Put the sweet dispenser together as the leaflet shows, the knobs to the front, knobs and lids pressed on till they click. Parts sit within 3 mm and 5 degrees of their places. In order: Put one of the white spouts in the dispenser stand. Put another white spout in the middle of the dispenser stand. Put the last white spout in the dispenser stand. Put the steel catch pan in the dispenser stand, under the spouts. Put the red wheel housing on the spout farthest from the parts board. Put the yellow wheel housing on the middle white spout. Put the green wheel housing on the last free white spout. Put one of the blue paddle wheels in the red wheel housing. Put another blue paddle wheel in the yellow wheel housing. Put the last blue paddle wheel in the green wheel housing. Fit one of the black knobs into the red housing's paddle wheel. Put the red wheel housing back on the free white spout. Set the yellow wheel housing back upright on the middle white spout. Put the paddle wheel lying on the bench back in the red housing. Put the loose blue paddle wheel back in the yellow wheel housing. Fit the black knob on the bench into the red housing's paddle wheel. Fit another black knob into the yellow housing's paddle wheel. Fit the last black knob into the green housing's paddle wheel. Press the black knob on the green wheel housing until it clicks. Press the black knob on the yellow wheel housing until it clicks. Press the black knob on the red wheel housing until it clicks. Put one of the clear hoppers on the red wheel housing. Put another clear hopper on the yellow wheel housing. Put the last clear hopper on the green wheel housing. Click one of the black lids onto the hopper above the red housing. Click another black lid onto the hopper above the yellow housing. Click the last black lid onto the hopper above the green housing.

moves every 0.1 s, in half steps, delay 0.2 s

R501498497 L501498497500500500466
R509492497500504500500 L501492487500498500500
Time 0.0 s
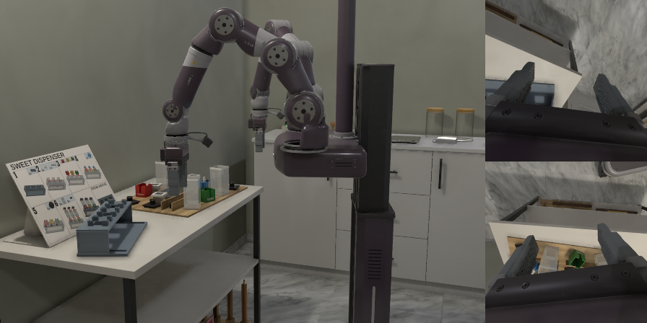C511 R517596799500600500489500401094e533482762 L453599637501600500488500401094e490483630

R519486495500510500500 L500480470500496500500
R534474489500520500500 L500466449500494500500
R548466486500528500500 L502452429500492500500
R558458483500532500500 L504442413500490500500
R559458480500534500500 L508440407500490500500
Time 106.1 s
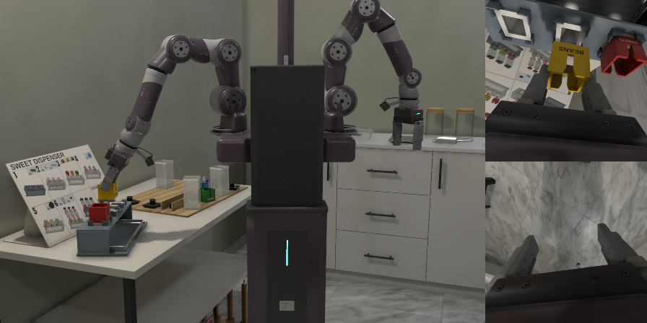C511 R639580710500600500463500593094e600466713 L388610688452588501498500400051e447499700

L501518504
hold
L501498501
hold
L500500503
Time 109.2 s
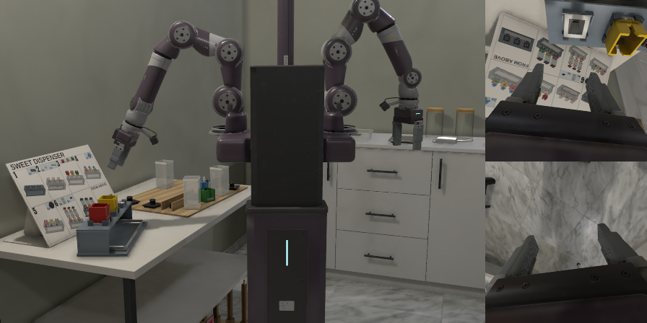C511 R639580710500600500463500593094e600466713 L391595722459591502484496401068e452484718

L557500605496520487500
L558506604498520486500
L561508604498520486500
Re500502500 L563512603498522486500e488488566
L564516599498522486500
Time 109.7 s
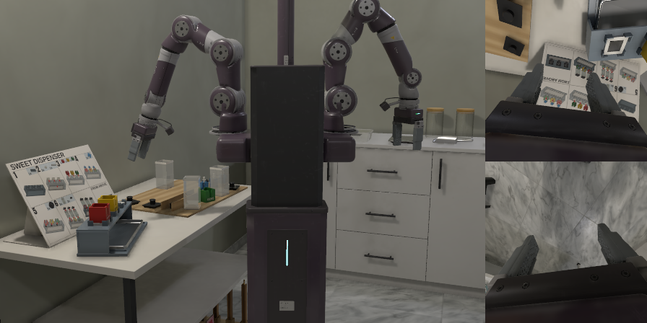C511 R639580710500600500463500593094e600466713 L406595749469595504468494406068e454479732

L566520597496522484500
L569522597495522486500
L570526593496520487500
L573530590498520486500
L575534586498520486500
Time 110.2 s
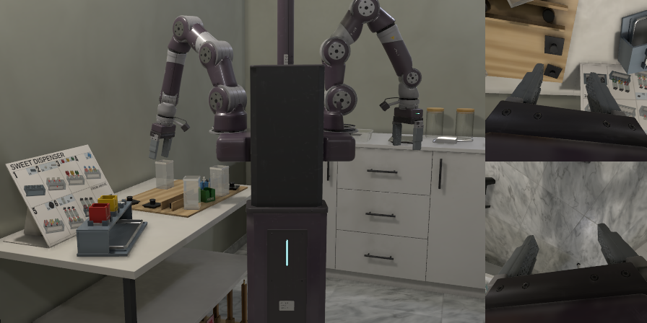C511 R639580710500600500463500593094e600466713 L423600774481598504450494414068e453480751

L575540583496520487500
L576546579496518487500
L579550574498518489500
L578558567499516487500
L576566555499514490500
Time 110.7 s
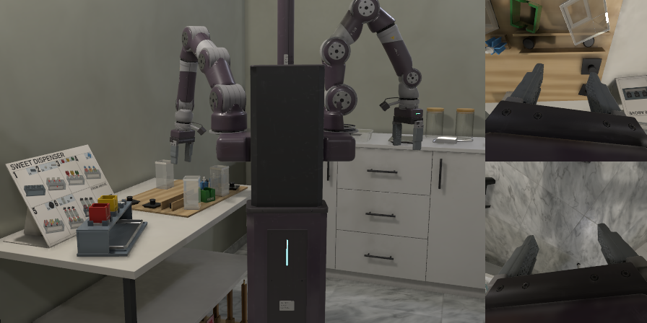C511 R639580711500600500463500593094e600466713 L442610795492600501436496423068e459489770

L572574539499514490500
L568580524500512492500
L552570509500508494500
L533552500
L517528495
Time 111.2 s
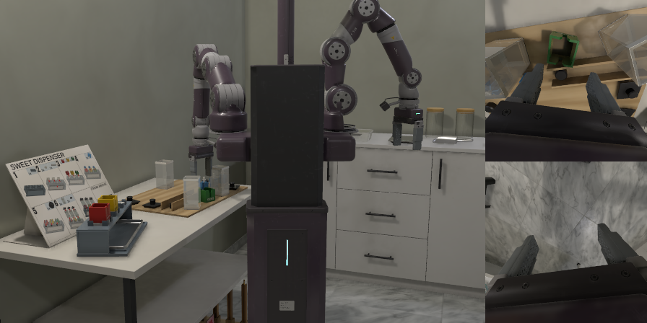C511 R639580711500600500463500593094e600466713 L459629804499600499428499431068e466505784

hold
L501500499
hold
L500502497
L502516496
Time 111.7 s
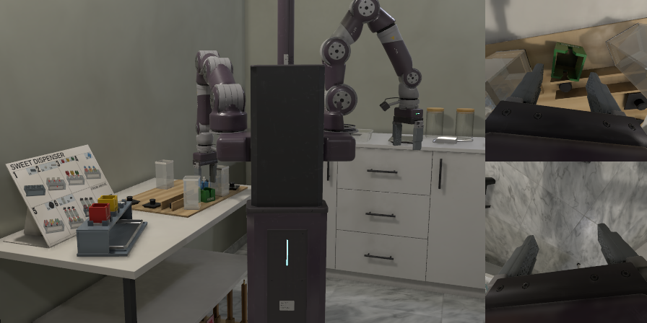C511 R639580711500600500463500593094e600466713 L461633804499600500428499431068e467508785

L502532493
L500538494
L500536497501500499500
L500530497
L500518500
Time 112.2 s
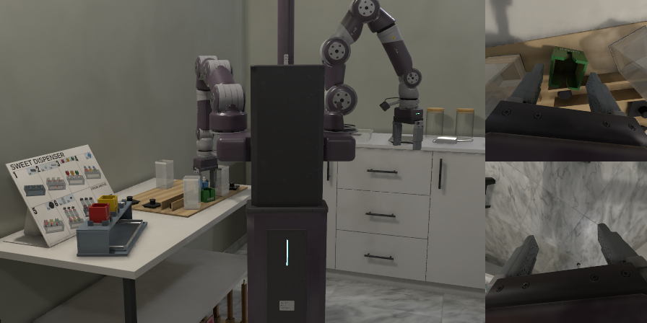C511 R639580711500600500463500593094e600466713 L462641803500600500428500431068e466515788

L500508500
hold
hold
L499498499500500500475
hold
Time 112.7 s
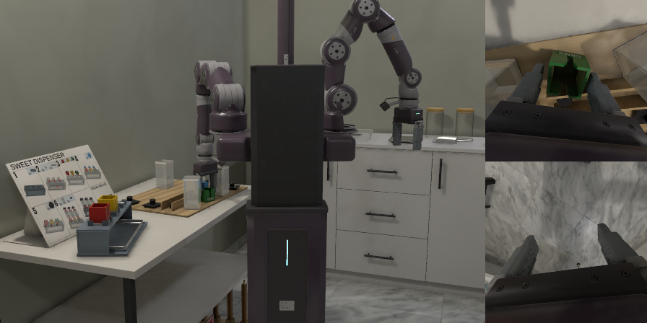C511 R639580711500600500463500593094e600466713 L462643803500600500428500431068e466518788

hold
L501498499
hold
hold
L499498499500500500490
hold
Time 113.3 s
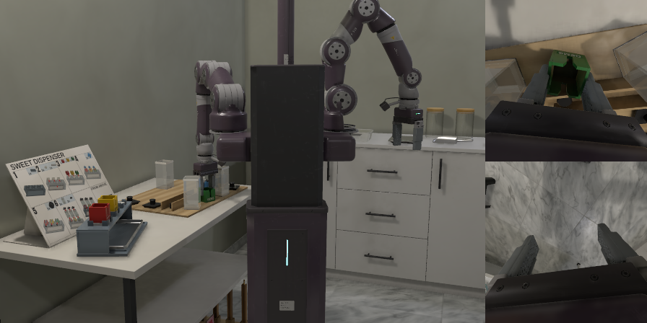C511 R639580711500600500463500593094e600466713 L461643803500600500428500431051e466518788

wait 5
L500498497
L502498496
hold
hold
hold
L500482497
L499460496
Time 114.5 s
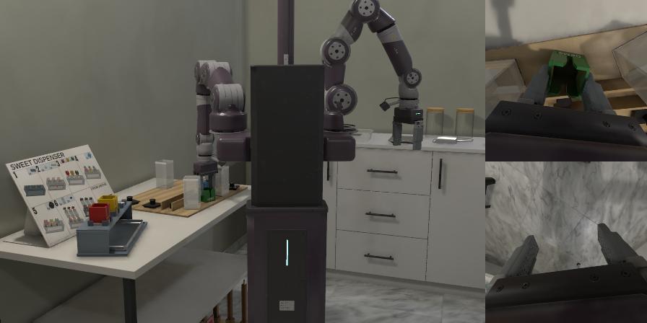C511 R639580711500600500463500593094e600466713 L462643803500600500428500431051e466517788

L499432496500498500500
L496412493500496500500
L493398490500492500500
L488392484499490499500
L482392478499488499500
